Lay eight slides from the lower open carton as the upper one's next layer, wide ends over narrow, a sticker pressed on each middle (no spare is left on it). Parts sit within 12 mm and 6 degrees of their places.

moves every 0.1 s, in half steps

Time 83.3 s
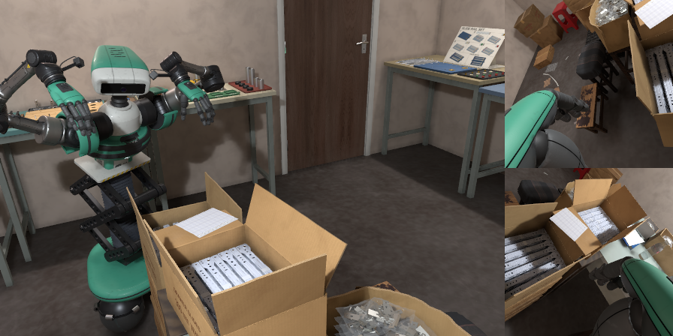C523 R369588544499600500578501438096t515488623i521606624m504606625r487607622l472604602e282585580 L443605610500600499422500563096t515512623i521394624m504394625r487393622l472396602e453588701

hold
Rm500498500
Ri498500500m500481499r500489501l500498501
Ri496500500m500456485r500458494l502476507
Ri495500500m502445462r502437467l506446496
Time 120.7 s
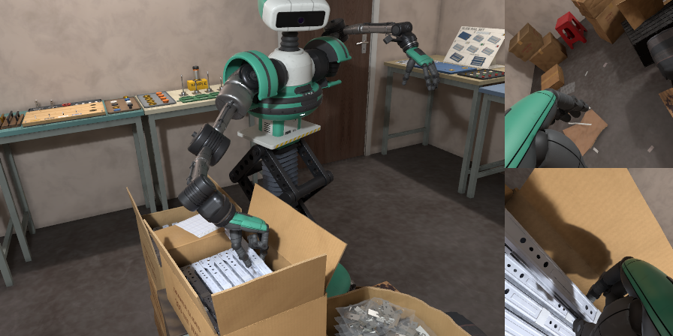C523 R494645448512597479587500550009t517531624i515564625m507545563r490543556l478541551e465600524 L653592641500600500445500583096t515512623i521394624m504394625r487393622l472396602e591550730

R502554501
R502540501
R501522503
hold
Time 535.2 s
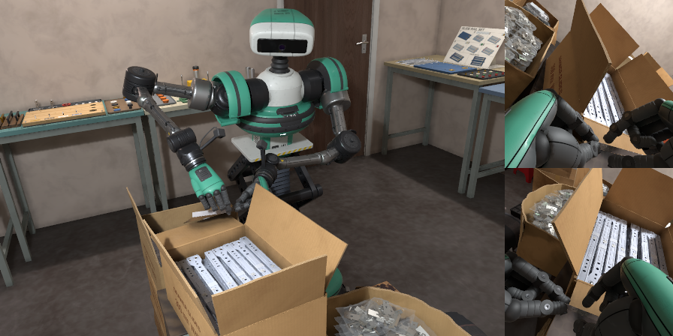C523 R475638501527596513542500409007t515531624i515562625m506543574r490540566l479539559e406566582 L482639503419521445442489581000t515456624i517448626m507455563r490457556l478458551e576635598

R501498503t500503500i500498500
Rt500505500i501495500
Rt500505500
R500498500t500505500i501495500
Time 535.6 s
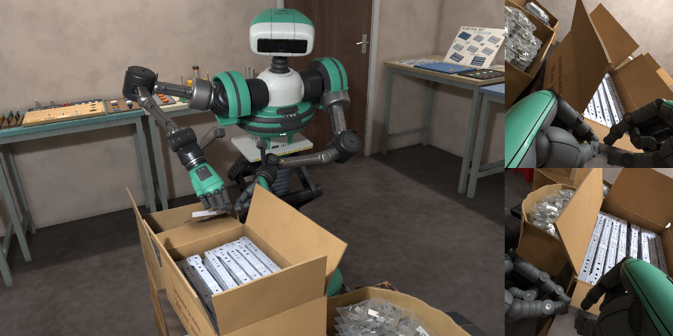C523 R476638501527596513542500409000t515536624i516558625m506543574r490540566l479539559e406566583 L482639503419520445442489581000t515456624i517448626m507455563r490457556l478458551e576635598

Rt500504500i500495500
Rt500504500i500495500
Rt499504500i500495500
Rt499504500
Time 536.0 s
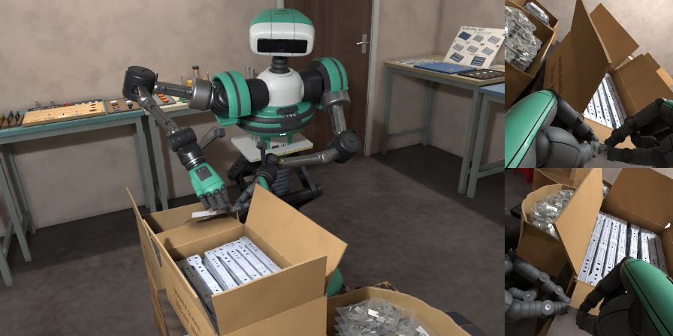C523 R476638501527596513542500409000t515540625i516554626m506543574r490540566l479539559e406566583 L482639503419521445442489581000t515456624i517448626m507455563r490457556l478458551e576635598

Rt500502499i501496499r500500499
Rt501506497i501492497m500500497r500500497l500500498
Rl501500497
Rt501508497i502492497m500500497r500500497
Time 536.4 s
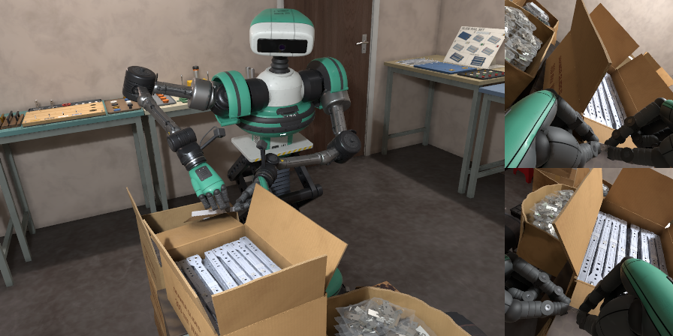C523 R476638501527596513542500409000t515541624i517552625m506543571r490540564l479539557e406566583 L482639503419521445442489581000t515457624i517448626m507455563r490457556l478458551e576635598

Ri501492498m500500497r500500497l501501497
Rm500500497r500500497
Rt500507498m500500497r500500497l500500498
Rm500500497r500500497l500500498
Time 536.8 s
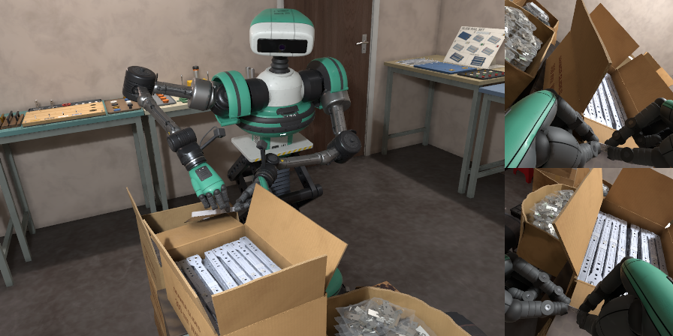C523 R476638501527596513542500409000t515541624i517552626m506543568r490540560l479540554e406566583 L482639503419521445442489581000t515457624i517448626m507455563r490457556l478458551e576635598

R497498501
R496496499t501508498m500500497r500501498l500501498
R494494498
R494492498
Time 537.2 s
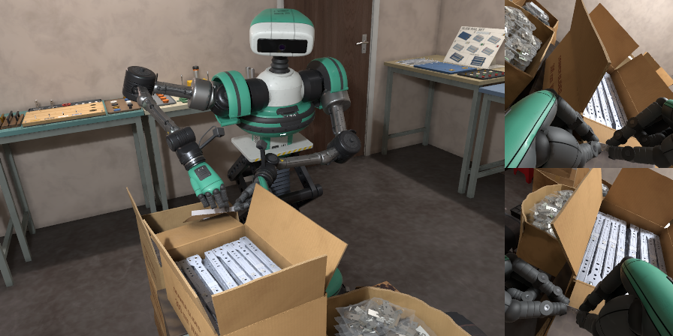C523 R475637501527595513542500409000t516541624i516552626m506544565r491541558l479541552e406566583 L482639503419520445442489581000t516457624i517448626m507455563r490457556l478458551e575635598

R491490496m500501499r499501499l500501499
R489490496
R489488496
R489488496
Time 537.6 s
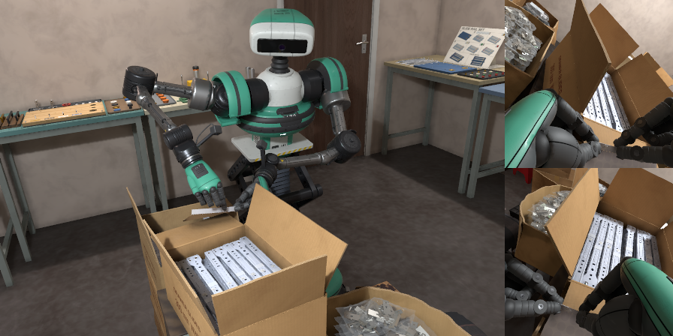C523 R473635500527596513542500409000t516541624i516552626m506544564r490542557l478542552e406566584 L482639503419520445442489581000t516457624i517448626m507455563r490457556l478458551e575635598

R489488496
R491490496
R493492497
hold
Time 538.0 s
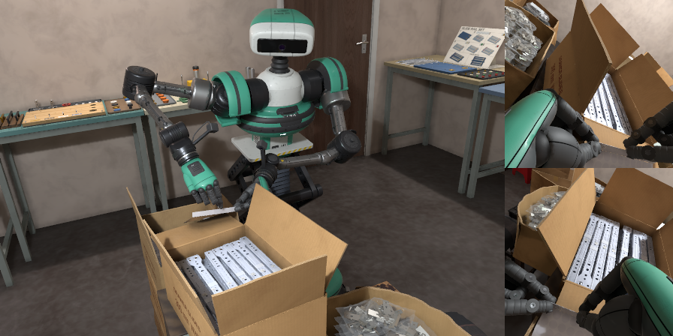C523 R471633499527596513542500409000t516541624i516552626m506544564r490542557l478542552e406566585 L482639503419521445442489581000t516457624i517448626m507455563r490457556l478458551e576635598

hold
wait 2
R495498470498500510500
R492496441496502522500
R491496432496502526500
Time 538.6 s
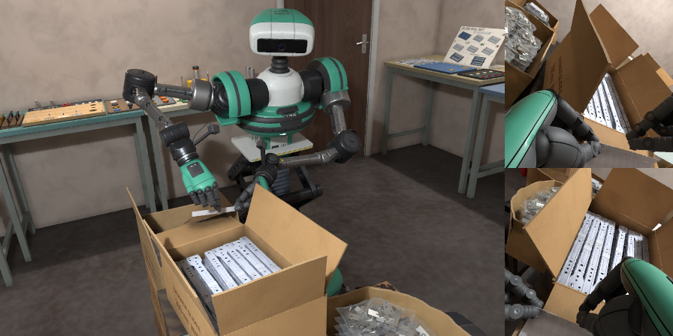C523 R470633493520597511542502409000t515541624i516552626m506544564r490542557l478542552e407569580 L482639504419520445442489581000t516457624i517448626m507455563r490457556l478458551e576635598

R492496439497502525500e512546449
R493496443495502524500e512576449
R487498445495504524500e516636448 Le498500499
R484500444496506522500e538668444
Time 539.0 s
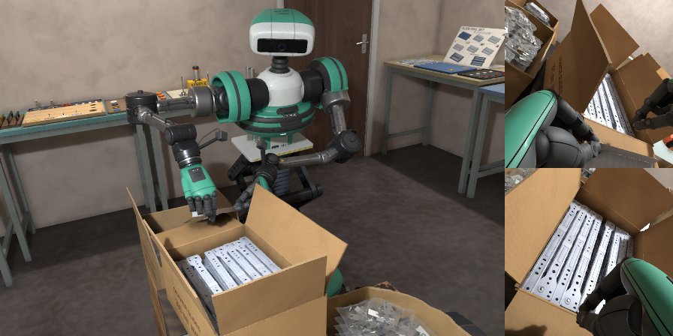C523 R467633480502600508540507409000t515541624i516552626m506544564r490542557l478542552e409587568 L483639504419521445442489581000t516457624i517448626m507455563r490457556l478458551e576635598

R486500443496506522500e558636441
R495500444497504525500e566584443
R495500438498502527500e571546440
R492502417495504535500
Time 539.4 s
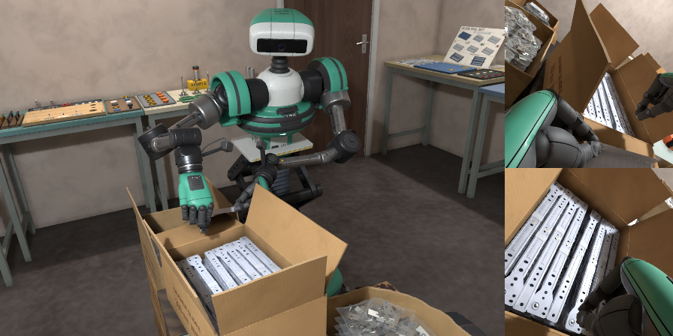C523 R463633467487599507535511407000t515541624i516552626m506544564r490542557l478542552e422608556 L482639503419521445442489581000t516457624i517448626m507455563r490457556l478458551e575635598

R493508400492506540500
R497516395494508543500
R500522403494506541500
R503522417492506536500
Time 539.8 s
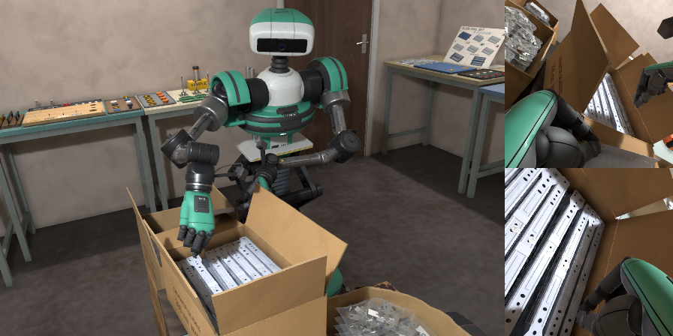C523 R461636446460592506526518405000t515541624i516552626m506544564r490542557l478542552e444608542 L482639503419521445442489581000t516457624i517448626m507455563r490457556l478458551e575635598

R500514440493504527500
R500504468
hold
hold
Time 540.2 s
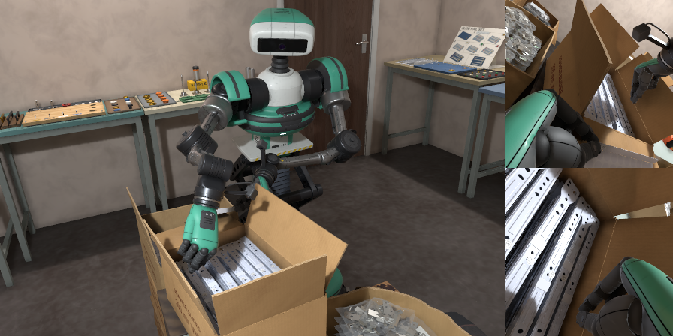C523 R461638438450586505522518404000t515541624i516552626m506544564r490542557l478542552e454604537 L482639503419520445442489581000t516457624i517448626m507455563r490457556l478458551e575635598

hold
R500498500497500501500
Rt500506498i501493498r500501500
R501506498502500501500t500502499i500497499
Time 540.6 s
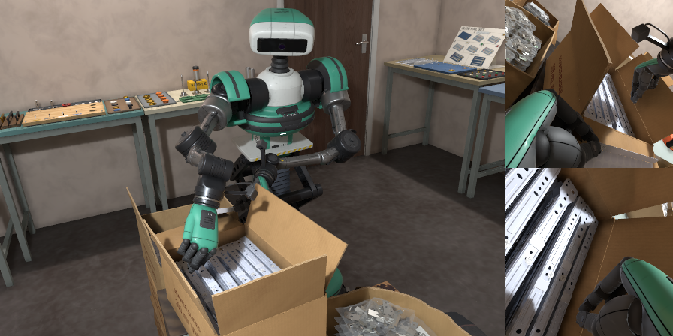C523 R460638438449586504522517404000t515541624i516552626m506544564r490542557l478542552e453605538 L482639503419521445442489581000t516457624i517448626m507455563r490457556l478458551e575635598

R501516498504500501500t500499500i500501500r500499500
R503520497506500502500t500499500r500499500
R501522498506500502500t500499500i499503501
R501522498506500500500t500499499i499504500 Lt502476488i505527486
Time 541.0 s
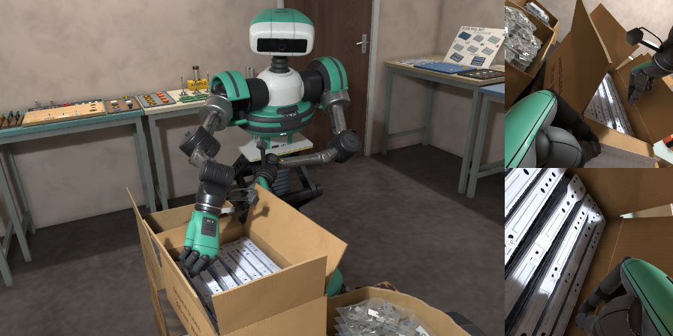C523 R461642437448585507522521405000t515538625i517551626m506544564r490541557l478542552e457604537 L482639503419521445442489581000t516457624i517448626m507455563r490457556l478458551e575635598

R499522497506500500500t500497499i499508500
R501514498t500491500i498516500m500499505r500499504l500498504
R501504498t500488500i499515499m500499507l500499503
Rt500491500i499510499m500498505l501497504
